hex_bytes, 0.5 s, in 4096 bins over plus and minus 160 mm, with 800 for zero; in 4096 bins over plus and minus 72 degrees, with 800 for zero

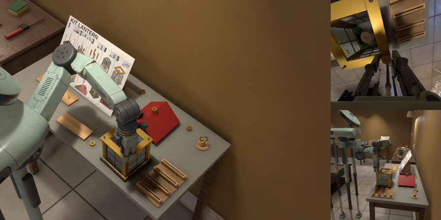R -40 1327 924, 0 100 0, 54 0 -84, 31. Base. Camera 1504, 6 75 65, 100 -8 0

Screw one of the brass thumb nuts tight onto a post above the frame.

7FC8038007FB80231BFF1800800800
